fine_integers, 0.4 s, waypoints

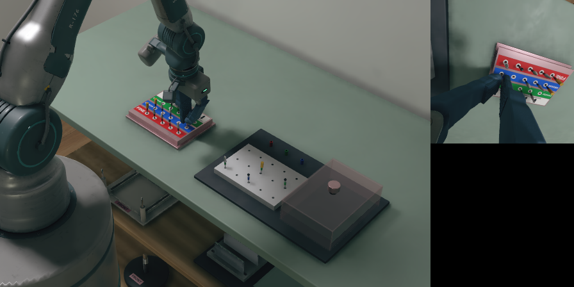R 515 30 48, 14 6 -99, 8 99 7, 4. Camera -487 -834 1081, 60 47 -64, 62 -78 1
51505,2961,4840,1220,30032,1026,405

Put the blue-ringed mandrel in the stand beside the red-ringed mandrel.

51506,2958,4040,1221,30033,1010,1906
